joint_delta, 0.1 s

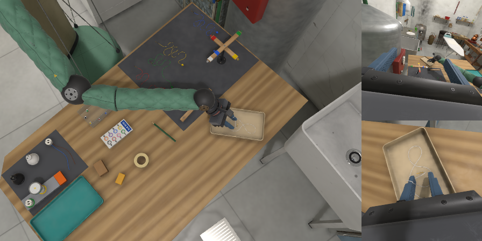R joints 50 28 -44 61 -147 52 24, 1096 -352 29, 67 -1 -74, -2 -100 0, 30. L joints 35 45 1 143 -120 68 21, 621 247 581, 81 -57 -11, -58 -82 -2, 110. Torso joints 745. Camera 1028 -788 1305, -11 28 -95, 95 33 -1

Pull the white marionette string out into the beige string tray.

R499501500502499501501499
